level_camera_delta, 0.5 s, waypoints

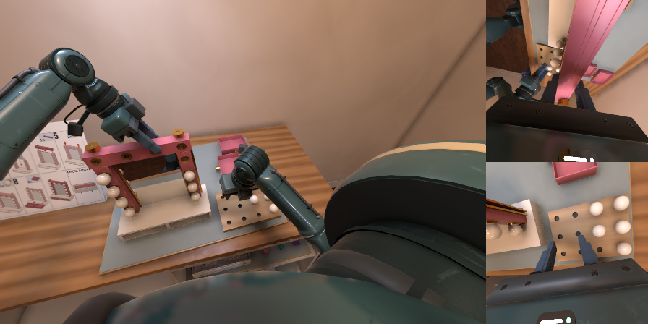R -23 487 361, -20 93 30, 94 11 32, 43. L -225 306 386, 41 90 14, -29 -2 96, 31. Base. Head -35 44. Camera 604, 0 69 72, 100 0 0

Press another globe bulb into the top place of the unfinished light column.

R561529530453501484500 L502514498498501501469 B500500500
